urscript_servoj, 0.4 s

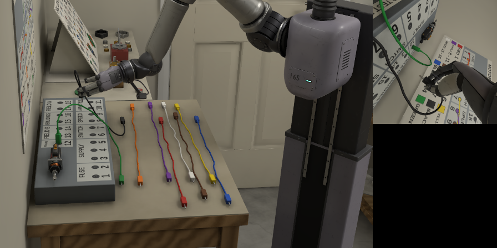R joints 140 20 -27 114 -10 57 -62, 522 -455 1042, 43 -82 -38, 90 40 14, 8, tips 13 29 104, 20 50 105, 6 50 105, -9 36 47. Torso joints 816. Base. Camera 1588 753 1700, -71 -56 -42, -64 77 5
servoj([2.4366, 0.3524, -0.4712, 1.9939, -0.1799, 0.9898, -1.0824])
rq_move(229)
set_thumb([0.013, 0.029, 0.104])
set_index([0.020, 0.050, 0.105])
set_middle([0.006, 0.050, 0.105])
set_ring([-0.009, 0.036, 0.047])
set_torso([0.816])
set_base([0.000, 0.000, 0.0000])

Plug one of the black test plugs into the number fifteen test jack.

servoj([2.1976, 0.4906, -0.5059, 1.7047, -0.3652, 1.0509, -1.0780])
rq_move(255)
set_thumb([0.014, 0.043, 0.099])
set_index([0.019, 0.043, 0.103])
set_middle([0.005, 0.044, 0.102])
set_ring([-0.008, 0.036, 0.047])
